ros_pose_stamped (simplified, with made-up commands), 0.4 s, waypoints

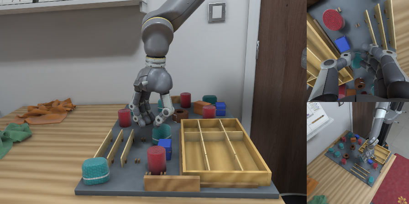R 681 258 133, 12 -3 -99, 93 -33 12, 14, tips 0 -20 176, 30 17 178, 0 17 178, -30 17 178. Camera 504 932 423, 23 -92 -31, -97 -22 -6
pose: {position: {x: 0.6812, y: 0.2577, z: 0.1326}, orientation: {x: 0.815, y: 0.576, z: 0.042, w: 0.046}}
gripper: {position: 0.0137}
thumb: {thumb_x: 0.0000, thumb_y: -0.0196, thumb_z: 0.1755}
index: {index_x: 0.0303, index_y: 0.0172, index_z: 0.1776}
middle: {middle_x: 0.0000, middle_y: 0.0173, middle_z: 0.1779}
ring: {ring_x: -0.0303, ring_y: 0.0173, ring_z: 0.1782}

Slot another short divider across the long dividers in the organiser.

pose: {position: {x: 0.7546, y: 0.2951, z: 0.1026}, orientation: {x: 0.671, y: 0.737, z: 0.067, w: 0.056}}
thumb: {thumb_x: 0.0000, thumb_y: -0.0201, thumb_z: 0.1756}
index: {index_x: 0.0303, index_y: 0.0177, index_z: 0.1777}
middle: {middle_x: 0.0000, middle_y: 0.0181, middle_z: 0.1779}
ring: {ring_x: -0.0303, ring_y: 0.0180, ring_z: 0.1779}
